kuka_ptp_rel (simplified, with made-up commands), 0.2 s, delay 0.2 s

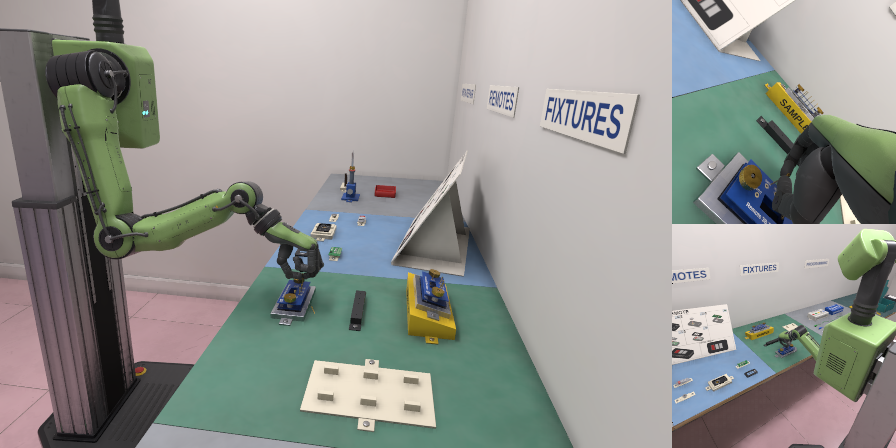R joints 10 11 107 -71 -1, 554 -251 50, 14 -21 -97, 99 2 14, 0, tips 18 38 106, 19 52 108, 6 43 71, -10 40 64. Torso joints 710. Base. Camera 646 -1129 475, -3 95 -31, 100 4 4

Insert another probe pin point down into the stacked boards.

PTP_REL {A1 -0.16, A2 -0.12, A3 -0.17, A4 0.29, A5 -0.04}
